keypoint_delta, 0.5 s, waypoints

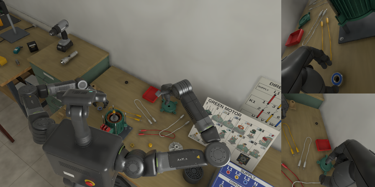R 176 873 731, 1 100 0, -28 0 96, 16, tips 15 25 125, 16 69 126, 7 43 74, -10 41 66, -21 39 60. L -221 1183 918, 2 100 0, -100 2 7, 47, tips 15 -15 125, 24 -78 125, 6 -78 125, -10 -40 66, -21 -39 59. Base. Camera 1225, 4 75 66, 100 -5 0

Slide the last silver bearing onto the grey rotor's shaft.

R500500500501500495498500504t500500500i500500500m500500500r500500500l500500500 L497530500503500500494501501t500500500i500500500m500500500r500500500l500500500
